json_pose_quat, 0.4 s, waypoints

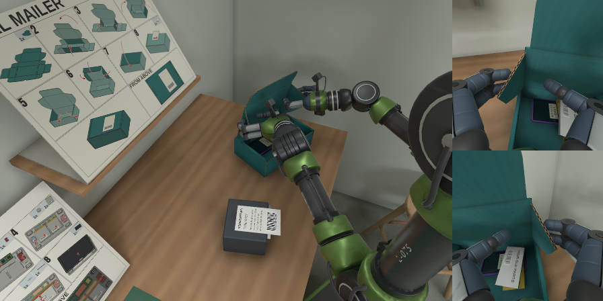R 628 -118 167, 93 4 -36, 4 -100 -1, 48, tips 0 -34 130, 12 31 131, -12 33 130. L 614 74 166, 93 12 -35, 13 -99 1, 48, tips 0 32 130, 12 -31 131, -12 -33 131. Camera 62 541 740, 59 -41 -70, -58 -82 -1
{"right": {"position": [0.628, -0.118, 0.167], "rotation": [0.014, -0.823, -0.012, -0.567], "gripper": 0.048, "thumb": [0.000, -0.034, 0.130], "index": [0.012, 0.031, 0.131], "middle": [-0.012, 0.033, 0.130]}, "left": {"position": [0.614, 0.074, 0.166], "rotation": [0.033, -0.821, -0.055, -0.568], "gripper": 0.048, "thumb": [0.000, 0.032, 0.130], "index": [0.012, -0.031, 0.131], "middle": [-0.012, -0.033, 0.131]}}

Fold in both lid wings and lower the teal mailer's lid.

{"right": {"position": [0.611, -0.105, 0.149], "rotation": [0.080, -0.806, -0.173, -0.560], "gripper": 0.045, "thumb": [0.000, -0.033, 0.130], "index": [0.012, 0.031, 0.130], "middle": [-0.012, 0.028, 0.130]}, "left": {"position": [0.599, 0.057, 0.148], "rotation": [-0.033, -0.817, 0.109, -0.565], "gripper": 0.044, "index": [0.012, -0.031, 0.130], "middle": [-0.012, -0.027, 0.129]}}
